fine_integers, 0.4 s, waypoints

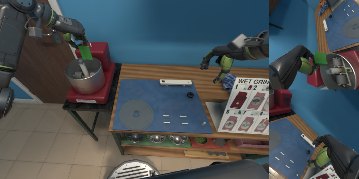R 373 -345 330, 0 1 -100, 100 -2 0, 61, tips 15 9 124, 24 85 125, 6 85 126, -10 40 66, -22 39 60. L 616 158 348, 33 7 -94, -21 98 0, 7, tips 15 -31 124, 16 -60 125, 7 -45 62, -10 -43 56, -22 -42 51. Base. Head -9 50. Camera 99 -13 620, 63 -10 -77, -15 -99 0
37293,-34537,33011,-22395,-21934,-109,6113,1484,877,12446,2352,8493,12547,621,8488,12555,-1005,4046,6617,-2173,3900,5994,61620,15783,34773,-3018,27776,496,659,1515,-3074,12371,1565,-5956,12478,666,-4510,6241,-1000,-4251,5592,-2198,-4220,5054,0,0,0,-1531,8761

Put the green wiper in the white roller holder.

37283,-34506,33022,-22386,-21927,-128,6119,1456,870,12451,2354,8475,12547,623,8471,12553,-1012,4039,6543,-2141,3909,5966,58776,20118,28388,2521,27851,-397,0,1722,-4985,11725,1865,-4106,11762,662,-4515,6237,-1052,-4206,5664,-2163,-4222,5041,0,-12,2,-1526,8760
